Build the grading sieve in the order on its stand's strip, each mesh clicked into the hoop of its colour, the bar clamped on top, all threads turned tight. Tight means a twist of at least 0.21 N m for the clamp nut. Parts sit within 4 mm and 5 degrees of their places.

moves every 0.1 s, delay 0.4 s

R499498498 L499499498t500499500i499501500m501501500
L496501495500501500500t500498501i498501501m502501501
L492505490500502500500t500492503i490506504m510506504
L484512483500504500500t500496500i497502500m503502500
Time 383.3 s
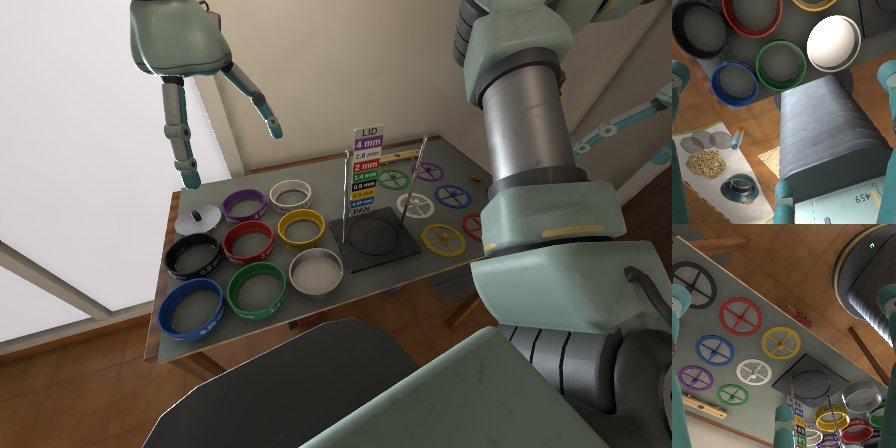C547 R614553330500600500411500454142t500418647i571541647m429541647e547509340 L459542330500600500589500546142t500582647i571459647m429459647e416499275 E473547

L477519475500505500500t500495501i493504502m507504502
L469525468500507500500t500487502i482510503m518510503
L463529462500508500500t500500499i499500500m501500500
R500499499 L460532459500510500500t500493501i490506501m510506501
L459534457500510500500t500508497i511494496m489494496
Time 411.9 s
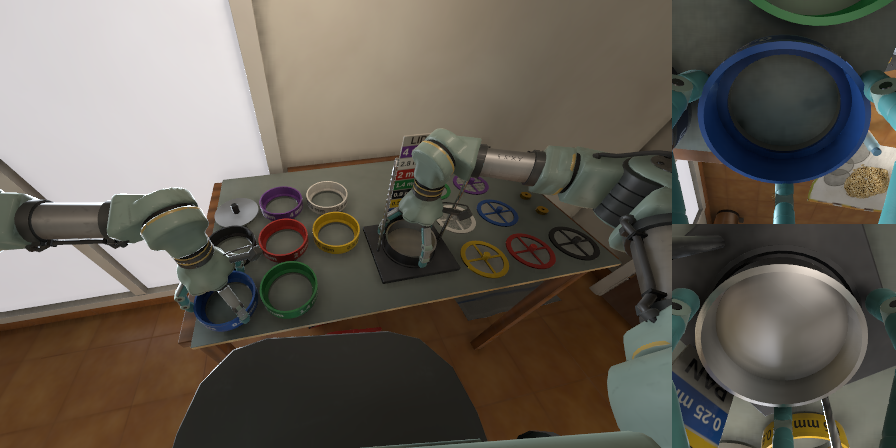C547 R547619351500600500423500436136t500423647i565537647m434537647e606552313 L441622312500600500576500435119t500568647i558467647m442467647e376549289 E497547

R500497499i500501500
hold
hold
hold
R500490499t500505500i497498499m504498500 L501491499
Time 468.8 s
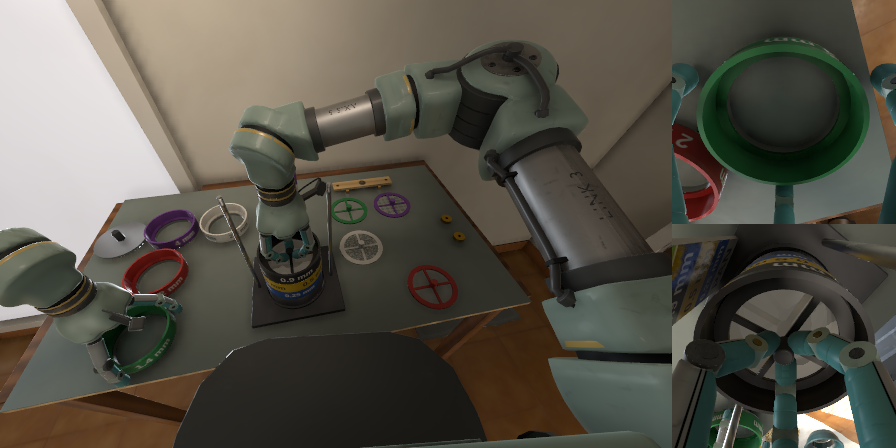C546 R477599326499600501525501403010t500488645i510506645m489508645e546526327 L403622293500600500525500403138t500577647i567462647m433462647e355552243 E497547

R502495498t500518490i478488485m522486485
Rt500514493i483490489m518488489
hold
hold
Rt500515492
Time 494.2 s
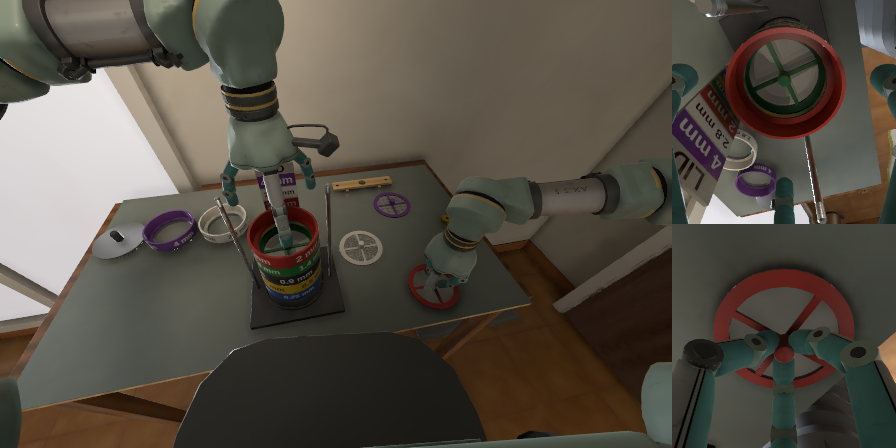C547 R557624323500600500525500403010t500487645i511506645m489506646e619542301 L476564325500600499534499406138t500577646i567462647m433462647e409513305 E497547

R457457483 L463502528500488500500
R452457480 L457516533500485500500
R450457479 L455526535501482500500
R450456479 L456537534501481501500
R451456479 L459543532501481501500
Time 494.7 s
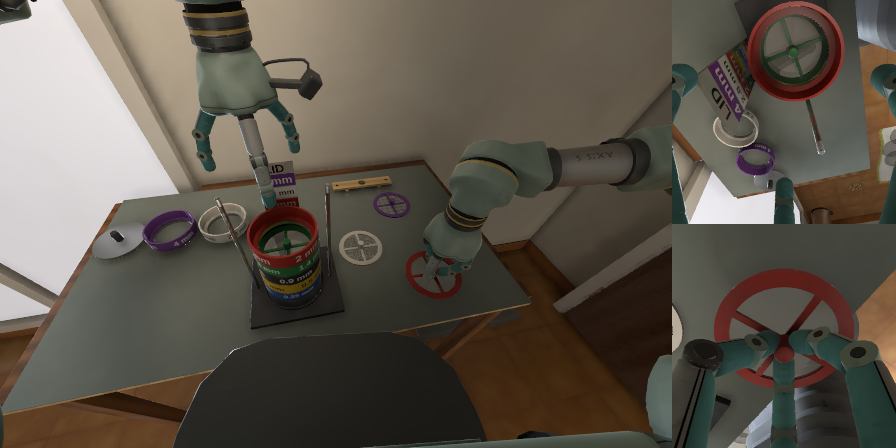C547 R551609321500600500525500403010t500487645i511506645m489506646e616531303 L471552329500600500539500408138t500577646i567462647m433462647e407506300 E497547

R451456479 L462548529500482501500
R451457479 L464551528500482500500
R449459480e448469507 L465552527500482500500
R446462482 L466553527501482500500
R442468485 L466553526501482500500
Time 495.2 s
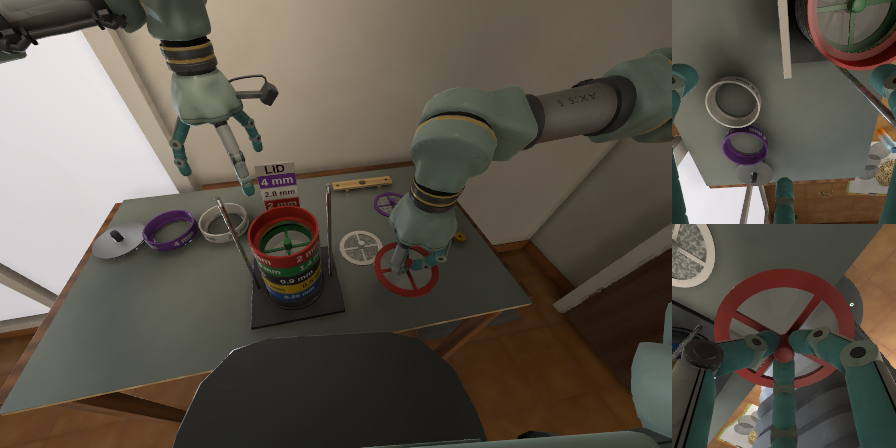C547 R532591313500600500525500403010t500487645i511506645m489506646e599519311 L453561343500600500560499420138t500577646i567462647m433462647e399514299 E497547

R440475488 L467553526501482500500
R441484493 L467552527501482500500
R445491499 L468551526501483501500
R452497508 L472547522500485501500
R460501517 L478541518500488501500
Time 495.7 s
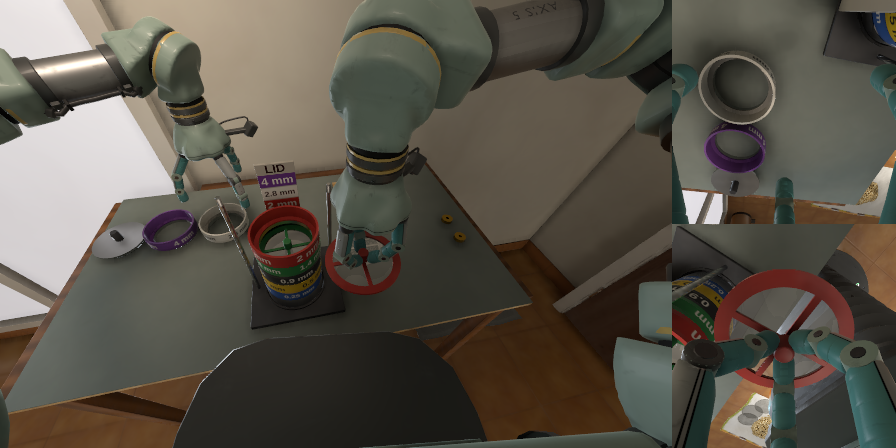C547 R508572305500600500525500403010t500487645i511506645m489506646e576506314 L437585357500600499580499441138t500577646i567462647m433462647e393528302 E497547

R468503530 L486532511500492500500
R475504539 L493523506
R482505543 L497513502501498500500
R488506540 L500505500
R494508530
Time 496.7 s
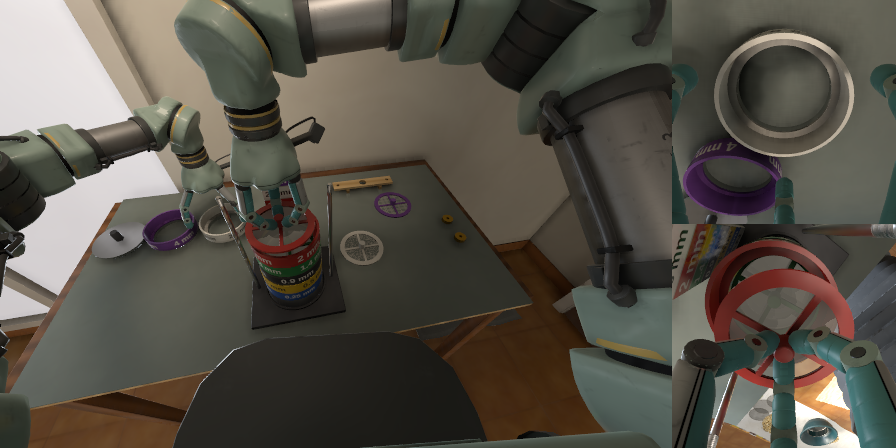C547 R477571321500600499525499403010t500487645i511506645m489506646e547507317 L421613369500600499594500465138t500577646i567462647m433462647e393546305 E497547

hold
hold
hold
R503499498 L503498499
hold
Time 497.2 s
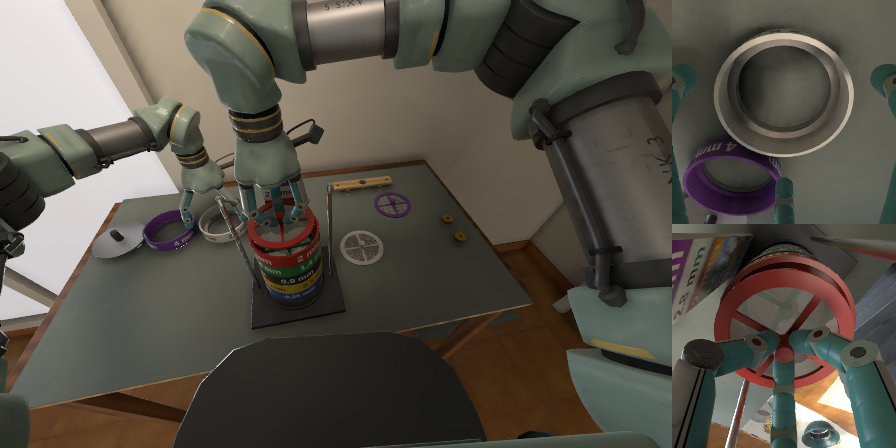C547 R476573324500600500525500403010t500487645i511506645m489506646e546508318 L421613369500600500594500465138t500577646i567462647m433462647e393546305 E497547

hold
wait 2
R501503498 L501504499
R502508498 L501509498
R502513498 L500516498
R502514499 L500518499
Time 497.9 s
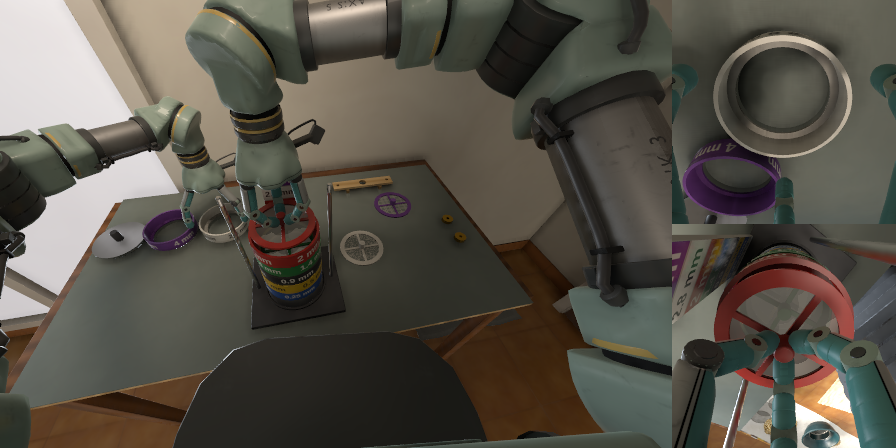C547 R477573324500600500525500403010t500487645i511506645m489506646e546508318 L422613369500600500594500465138t500577646i567462647m433462647e393545305 E497547

R501514499 L500517499
R501514499 L501514499
R501514498
R501513498
R501512499
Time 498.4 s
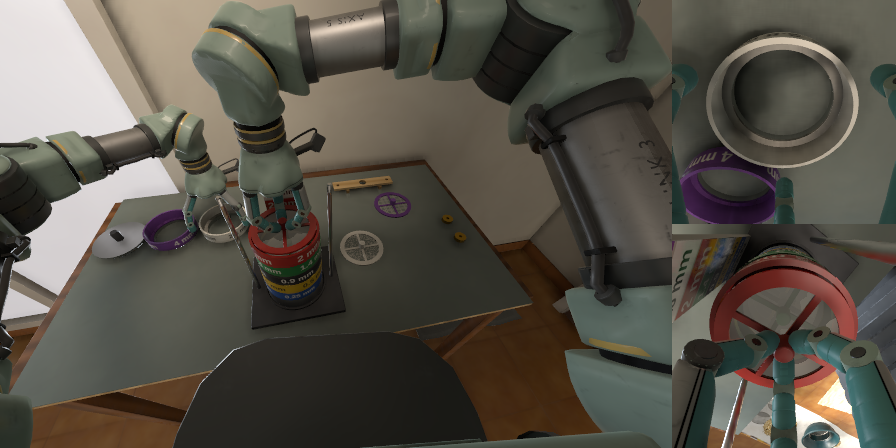C547 R477577324500600500525500403010t500487645i511506645m489506646e547510319 L422618369500600500594500465138t500577646i567462647m433462647e393548305 E497547

R501512499
R501512499
R502515499 L500499499
R502516499
R502517499
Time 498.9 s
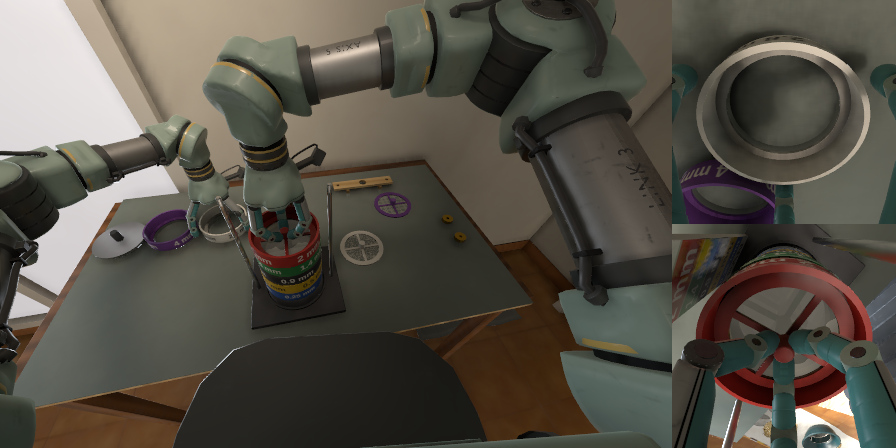C547 R477583324500600500525500403010t500487645i511506645m489506646e546514321 L422622369500600500594500465138t500577646i567462647m433462647e393550305 E497547

hold
R501515499
R501511499
R501506499
R501501499
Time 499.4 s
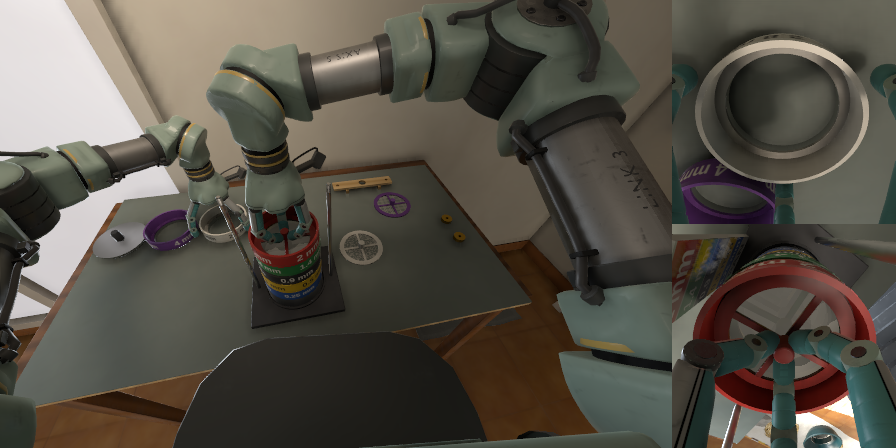C546 R476584325499600501525501403009t500487645i511506645m489506645e546515322 L421622370500600500594500465138t500577646i567462647m433462647e393551306 E497547

R501497498
R501495498
R502495498
R502495498
hold
hold
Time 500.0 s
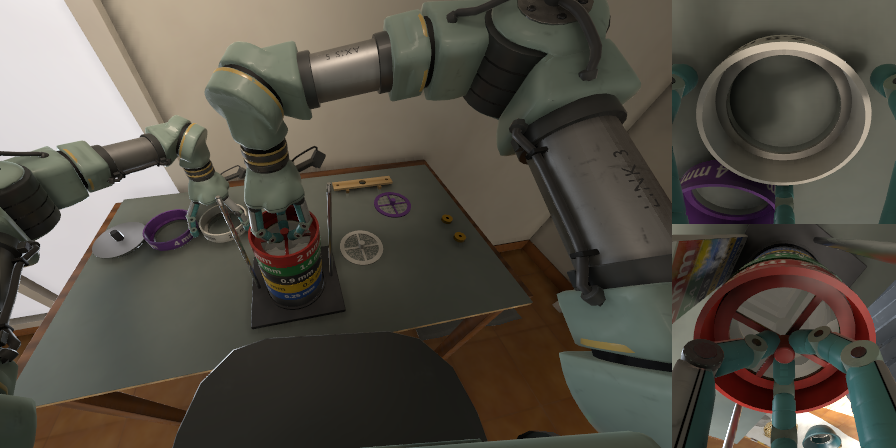C547 R477584324500600500525500403010t500488645i511506645m489506645e546514321 L421622369500600500594500465138t500577646i567462647m433462647e393551306 E497547

hold
R501498499
hold
R501499499
R501502499
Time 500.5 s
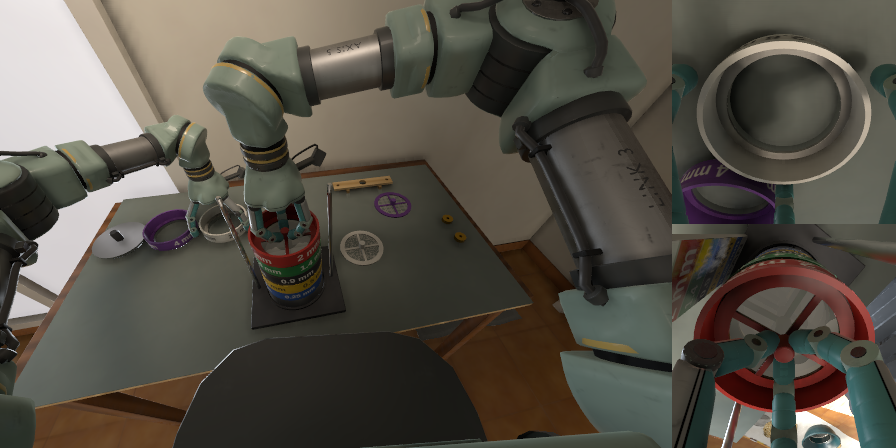C547 R477583324500600500525500403010t500487645i511506645m489506645e546513321 L422622369500600500594500465138t500577646i567462647m433462647e393550305 E497547

R501503499
hold
hold
hold
Rt500510495i487493492m513493492 Lt500491500i493504500m508504500
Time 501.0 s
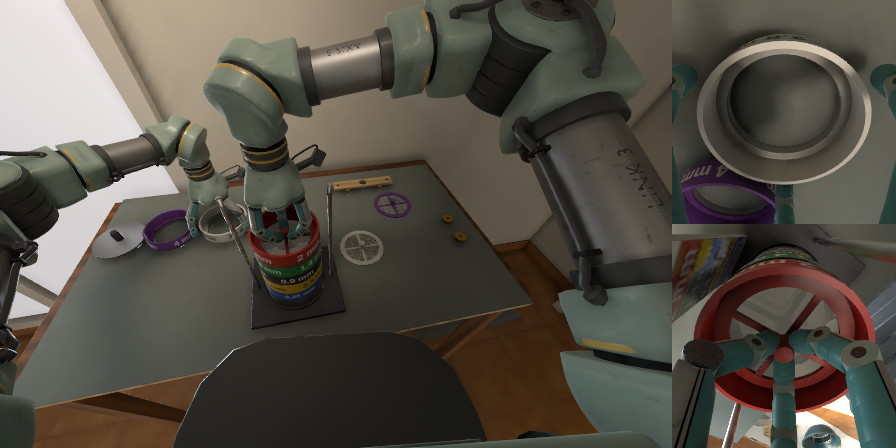C547 R477583324500600500525500403010t500487645i511506645m489506645e546514321 L422622369500600500594500465138t500577646i567462647m433462647e393551305 E497547

Rt500501500i499500500m501500500 Lt500487500i490506500m511506500
Rt500499500i501501500m499501500 Lt500489500i491505500m510505500
Rt500497500i502501500m498501500 Lt500498501i499501500m501500500
Rt500496499i503501499m497501499 Lt500497502i489506502m511507502
R501498498t500494500i505503500m494503500 Lt500487503i477514502m523514502
R501491499t500495501i505503501m494503501 Lt500478502i467519500m533519500
R501482499t500496501 Lt500477501m532517499
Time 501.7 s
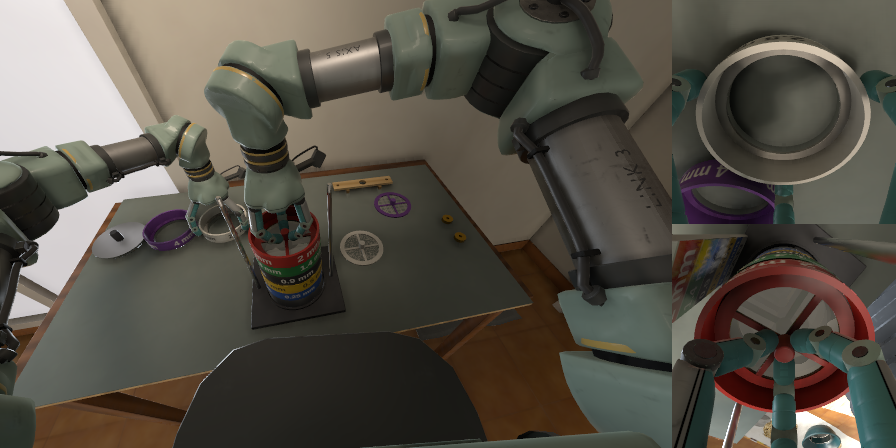C547 R477584324500600500525500403012t500486646i512507646m488507646e546514321 L422622369500600500594500465122t500568646i560465647m440466647e393551305 E497547

R501468499m498502501 Li469516499m531517499
R501457499i501501500 L501497498
R502445499t500499500i501501500m499501500 L501491498
R503440499 L501481498
R506443501 L502468498e502486501
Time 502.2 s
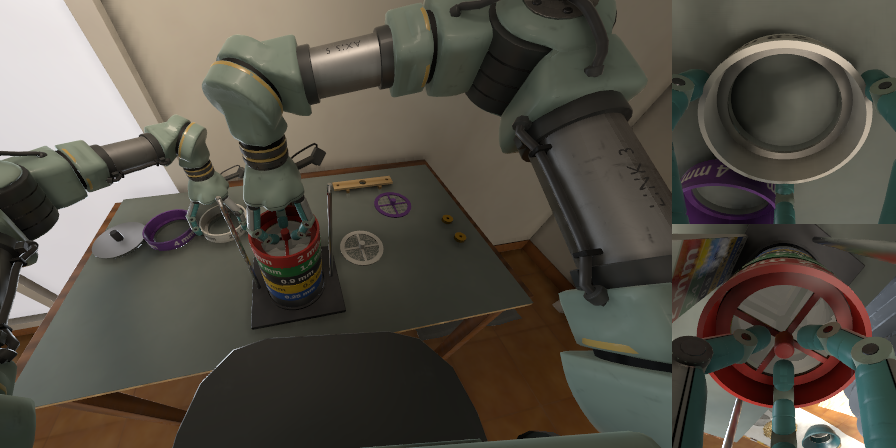C547 R477582324500600500525500403026t500479646i518510646m482510646e546513320 L422622369500600500594499465119t500568648i559467647m442467647e393551305 E497547

R510451504 L503456497500501500500e502479500
R516465508 L507445495500504500500e502472498
R522477513 L510438492500506500500e503467498
R530490518 L515435488500510501500
R538499524 L519435484500512501500
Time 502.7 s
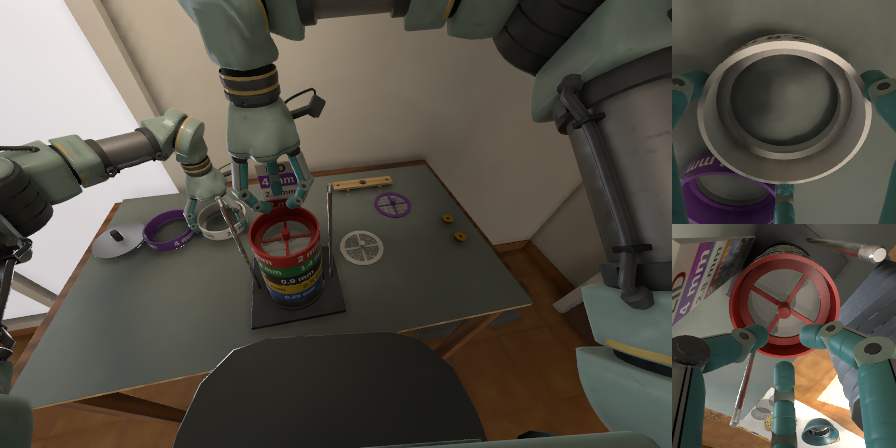C547 R477561324500600500525500403029t500477646i519511646m480512647e547501313 L422617369500600500594500465119t500568648i559467647m442467647e393548305 E497547

R545510528 L523436481500514500500
R550519531 L524437480500515500500
R551527532 L525437479500516500500
R549533531 L525438479500516500500
R546539529 L526439478499516500500
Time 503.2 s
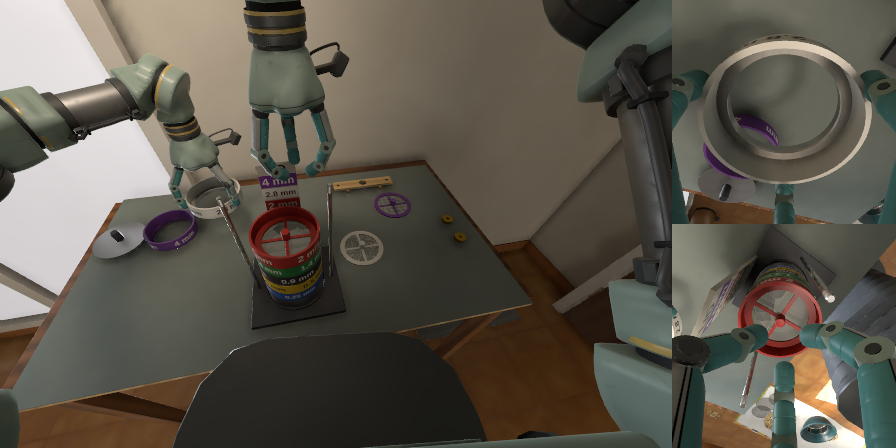C547 R487552331500600500525500403030t500477646i520511646m480512647e555497311 L426593366500600500590500456119t500568648i559467647m442467647e393534303 E497547

R542544526 L528441477499517500500
R534549521 L532445473500517500500m531519499
R526554516 L537451469500518500500
R516559509 L542461464500518500500
R509563504 L547470460500518500500
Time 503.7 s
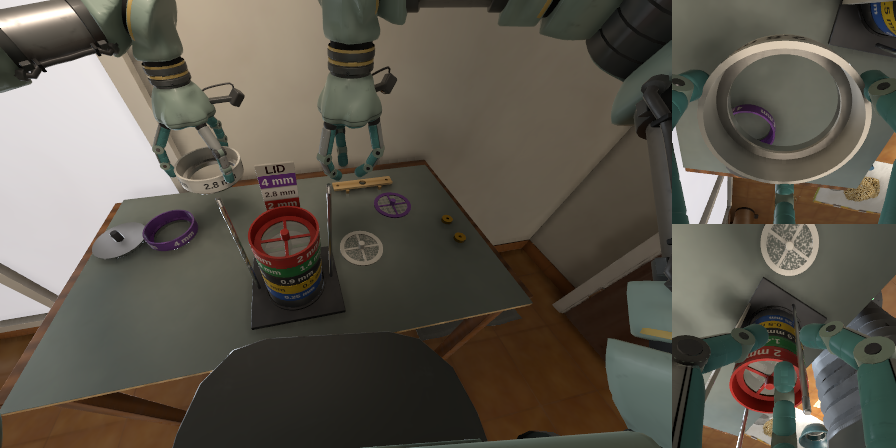C547 R505561343500600500525500403030t500477646i520511646m480512647e571504315 L435570359500600500579500438119t500568648i559467647m442467647e396518299 E497547

R504565501 L550481457500518500500
R501564499 L551489457500517500500
R500558498 L548496459499515500500
R500550498 L544501462499513500500e518503512
R500538499 L536509468499511500500e515508514
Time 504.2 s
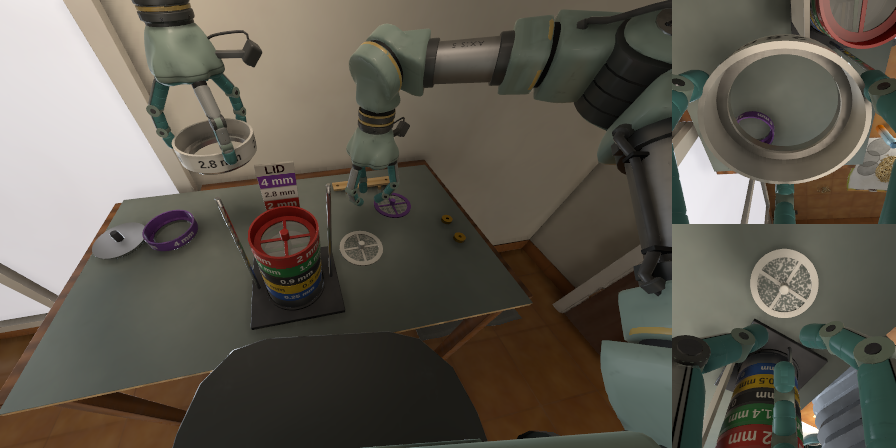C547 R516584352500600500525500403030t500477646i520511646m480512647e579519320 L449549347500600500561500420119t500568648i558467647m442467647e402504296 E497547

R500527499 L528516475500509500500
R500514499 L520525483500506499500
L513533488500504499500
L507538493
L503540496
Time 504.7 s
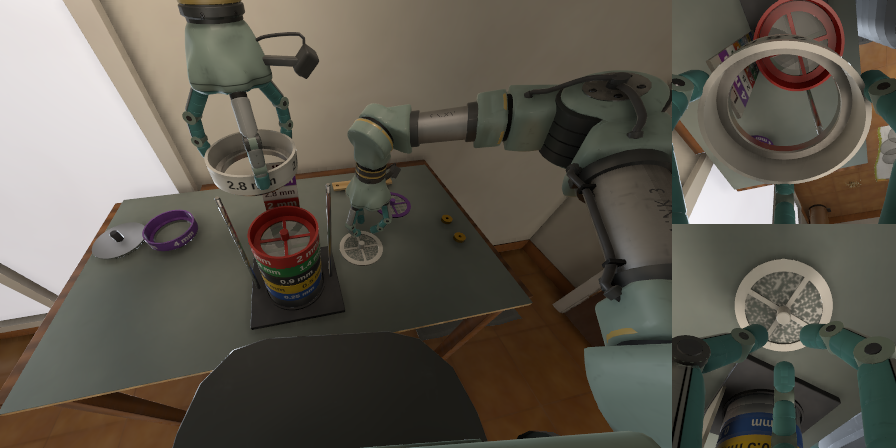C547 R517611352500600500525500403030t500477646i520511646m480512647e579533324 L471547329499600500539500408119t500568648i558467647m442467647e409502299 E497547

L500534498t500479501i469518499
L500525498
L500514498
hold
hold
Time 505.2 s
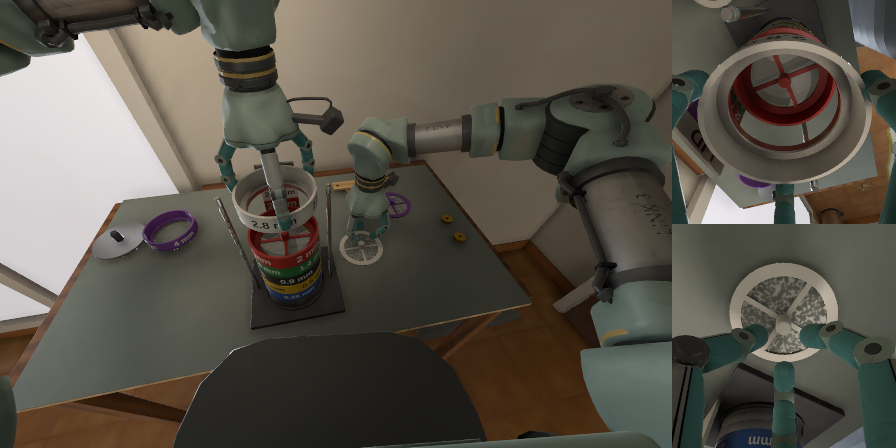C547 R517615352500600500525500403030t500477646i520511646m480512647e579536325 L477559324500600500534500406119t500568648i558467647m442467647e410511305 E497547

L500499499
hold
hold
hold
hold
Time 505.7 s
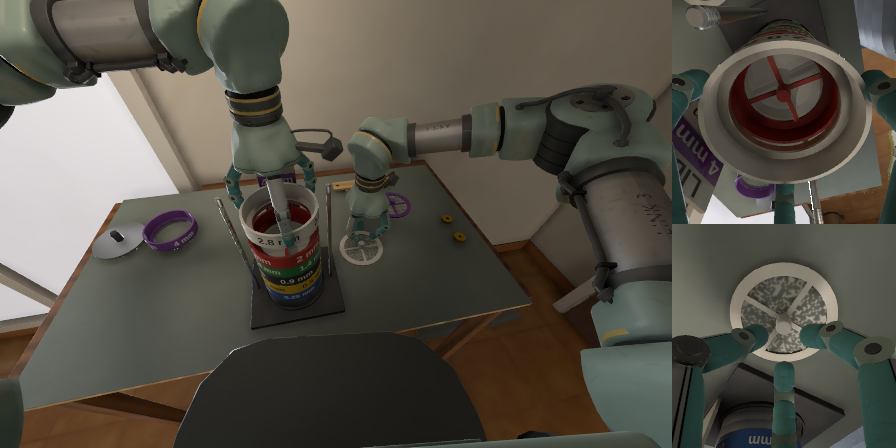C547 R517615352500600500525500403030t500477646i520511646m480512647e579536325 L477568324500600500534500406119t500568648i559467647m442467647e409515306 E497547

R499499499 L499498499
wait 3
L500499498
hold
hold
R500505498 L500503499
R500512498 L499508499
R500520498 L499512499
R500524498 L499512500
R500523498 L500510500
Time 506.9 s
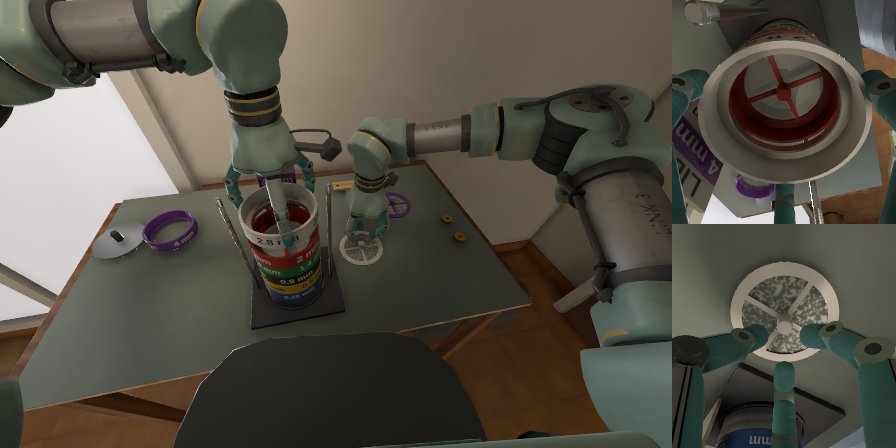C547 R517615352500600500525500403030t500477646i520511646m480512647e579536325 L477568324500600500534500406119t500568648i559467647m442467647e409515306 E497547

R500518499 L500508499
R500511499 L500507498m530520499
R500504499 L500506498
hold
L500501499
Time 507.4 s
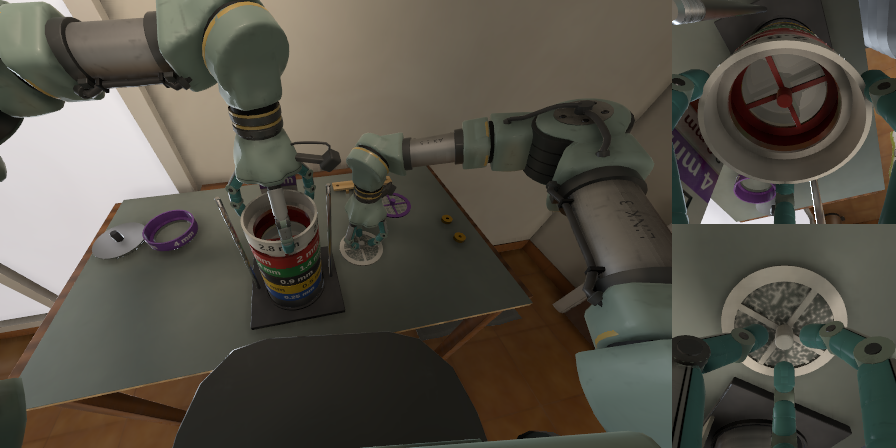C547 R517623352500600500525500403030t500477646i520511646m480512647e578541325 L476573324500600500534500406119t500568648i559467647m442467647e409518307 E497547

L500500499
hold
hold
Rt500504500i496498500m504497500 Lt500489501i485509501m516509501
Lt500499500i500500501m500500501
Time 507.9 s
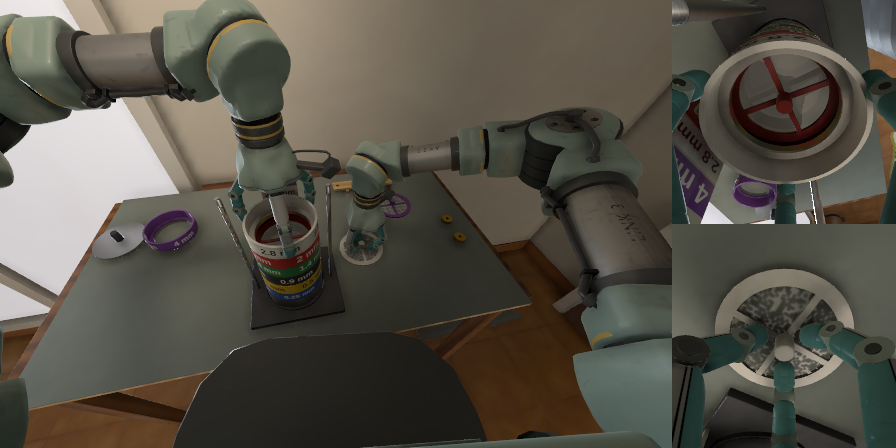C547 R517626352500600500525500403030t500477646i520511646m480512647e578543326 L476575324500600500534500406119t500569647i558468647m441469647e408520308 E497547

Rt500504500i496498500m504497500 Lt500501500i501499500m499499500
Rt500504500i496497500m504498500 Lt500502500i502499500m498499500
Rt500504500i496497500m504498500 Lt500503500i503499500m497499500
Rt500504500i496497500m505498500 L500498499t500507500i506496500m494496500
Rt500504500i496498500m505497500 L500491499t500505500
Rt500500501i499500499m501499499 L500481498m498497500
Rt500507497i489494494m510494494 L500467498m500498500
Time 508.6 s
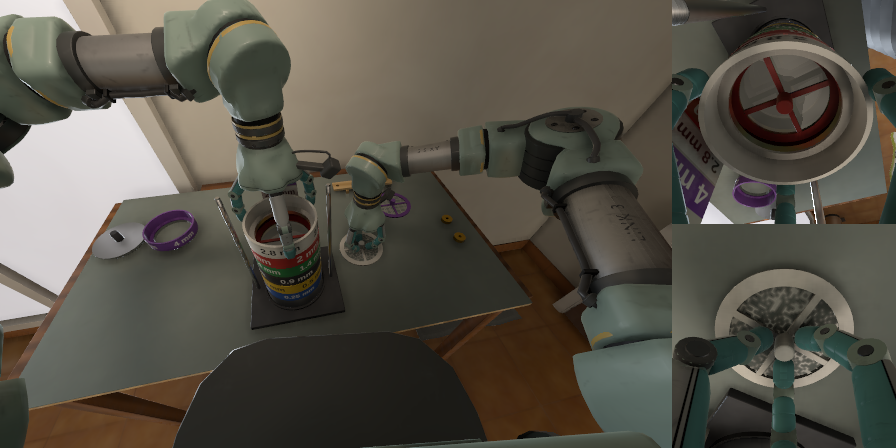C547 R517626352500600500525500403021t500482646i516509647m484509647e578543326 L476575324500600500534500406124t500571647i560466647m439467647e408520308 E497547

R500498499t500515491i480489486m519489486 L500456499
R500491499t500520487i474485481m526486481 L496452501
R500480499t500519488m525486482 L492454502500499500500
R500466499t500518489 L483463506500498500500
R500453499 L474471509500496500500
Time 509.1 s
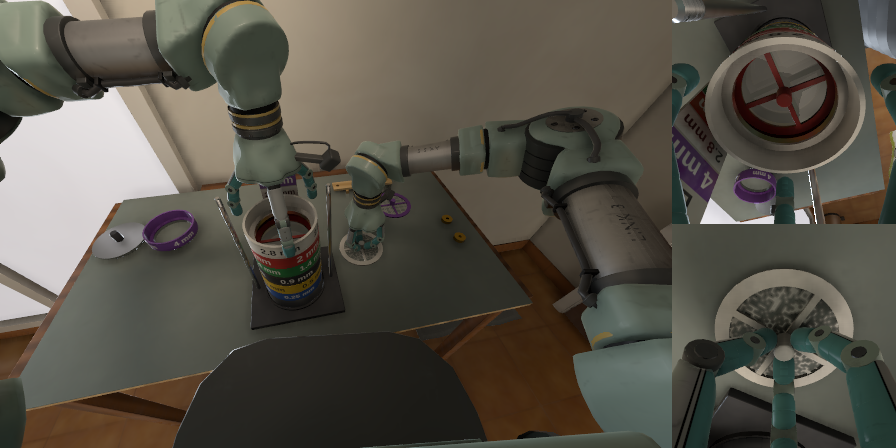C547 R517626352500600500525500403013t500486647i512507646m488507647e578543326 L476571324500600500534500406138t500577647i566462647m434462647e409517307 E497547

R500442498 L462482515500494500500
R499434499 L452490519500493500500
R500429498 L443497523500492500500
R500428499 L438501525500491500500
R500427498 L437508525500491501500
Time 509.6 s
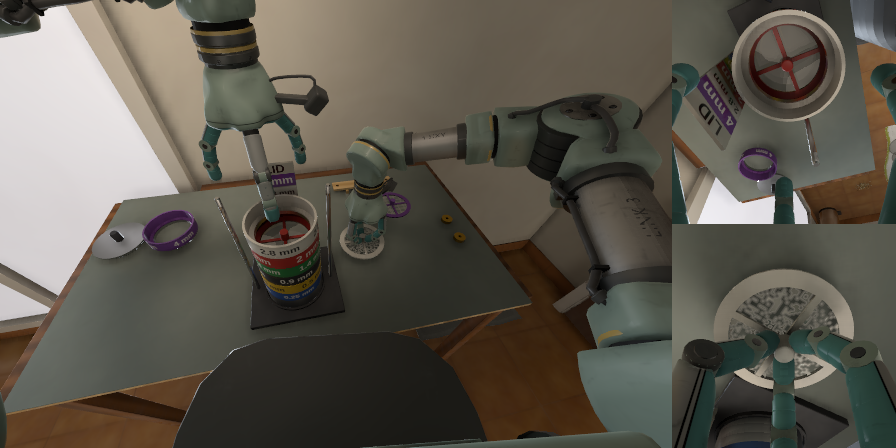C547 R517619352500600500525500403010t500487645i511507646m489506646e579537325 L473554326500600500535500406138t500577647i566462647m434462647e407506300 E497547

R500428498 L437514525500490501500
R499428498 L440521525501490501500
R497429496 L442527524501490501500
R491435493 L445533523501490501500
R485444488 L447539521500491500500
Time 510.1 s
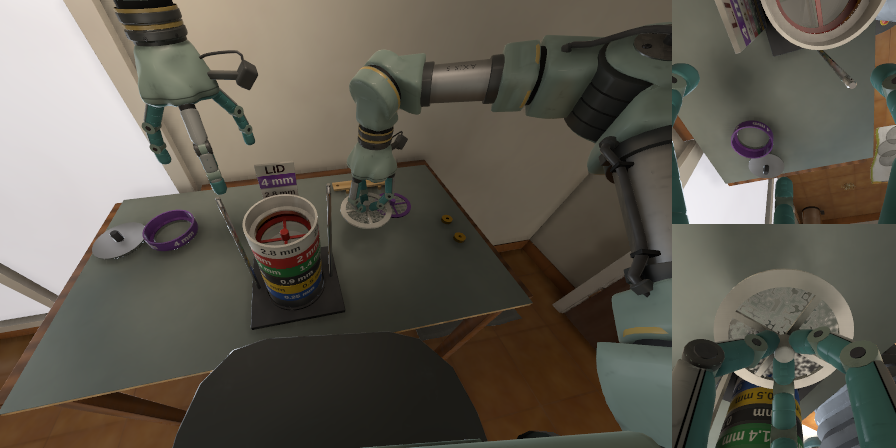C547 R517588352500600500525500403010t500487645i511507646m489506646e579520320 L448552336501600499546499411138t500577647i566462647m434462647e395507292 E497547

R477454483 L450542521500491500500
R469462477 L451544520500491500500
R459469471 L452545520500491501500
R451475465 L452545519501491501500
R446482462 L453546519501491501500
